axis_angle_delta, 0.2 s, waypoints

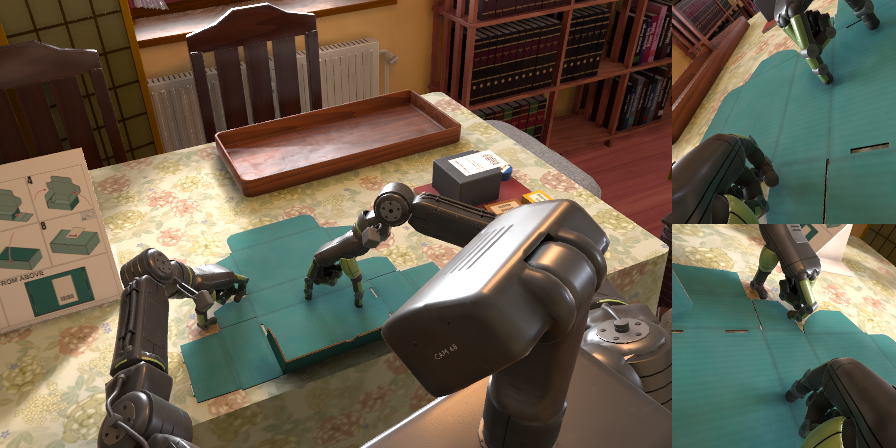R 549 -131 768, -17 19 -97, 75 66 0, 57, tips 15 -3 124, 15 95 126, 6 44 74, -10 41 66, -21 39 60. L 646 46 752, 4 -11 -99, -34 93 -12, 31, tips 13 -15 107, 16 -77 107, 6 -44 74, -10 -40 66, -21 -39 59. Base. Camera -176 300 1544, 69 -43 -58, -55 -83 -5

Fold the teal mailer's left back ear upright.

right position: -0.3 0.0 -1.7; rotation: -0.48 0.88 -0.06 2.0; gripper: 4.0; thumb: 0.3 0.8 0.1; index: 0.0 0.3 -0.1; middle: 0.0 0.0 -0.1; ring: 0.0 0.0 0.0; little: 0.0 0.0 0.0
left position: -0.1 -0.9 1.1; rotation: -0.92 0.34 -0.17 0.5; gripper: 2.7; thumb: 0.5 -0.3 -0.2; index: 0.0 0.0 0.0; middle: 0.0 0.1 -0.1; ring: 0.0 0.1 -0.1; little: 0.1 0.1 0.0
base: 0.0 0.0 0.0
